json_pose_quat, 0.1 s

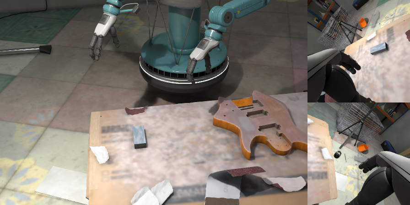R 585 46 531, 0 0 -100, 100 0 0, 96, tips 15 -12 123, 21 106 124, 4 106 125. L 441 371 469, 1 9 -100, -99 16 0, 77, tips 15 -1 124, 21 -92 125, 4 -93 125. Camera 1456 986 1229, -62 -51 -60, -62 78 -3
{"right": {"position": [0.585, 0.046, 0.531], "rotation": [0.000, 0.707, 0.707, 0.000], "gripper": 0.096, "thumb": [0.015, -0.012, 0.123], "index": [0.021, 0.106, 0.124], "middle": [0.004, 0.106, 0.125]}, "left": {"position": [0.441, 0.371, 0.469], "rotation": [0.035, -0.647, 0.761, 0.029], "gripper": 0.077, "thumb": [0.015, -0.001, 0.124], "index": [0.021, -0.092, 0.125], "middle": [0.004, -0.093, 0.125]}}

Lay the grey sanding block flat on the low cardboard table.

{"right": {"position": [0.585, 0.046, 0.530]}, "left": {"position": [0.485, 0.347, 0.445], "rotation": [0.066, -0.596, 0.799, 0.046], "gripper": 0.060, "thumb": [0.015, -0.011, 0.125], "index": [0.021, -0.086, 0.126], "middle": [0.004, -0.088, 0.125]}}
